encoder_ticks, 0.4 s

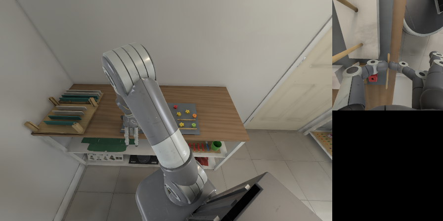R joints -12 29 -8 120 -2 37 -156, 519 37 38, 0 0 -100, -81 58 0, 0, tips 0 -11 156, 30 113 166, 0 11 159, -30 113 166. Torso joints 702. Base. Head -33 49. Camera 5 114 788, 55 -36 -75, -55 -84 0
1912,2376,1952,3409,2024,2473,276,0,0,-11,156,30,113,166,0,11,159,-30,113,166,702,0,0,2048,1671,2605

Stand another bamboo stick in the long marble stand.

1822,2361,1876,3344,1932,2651,429,0,0,-9,156,30,104,172,0,8,158,-30,100,174,702,0,0,2048,1672,2605
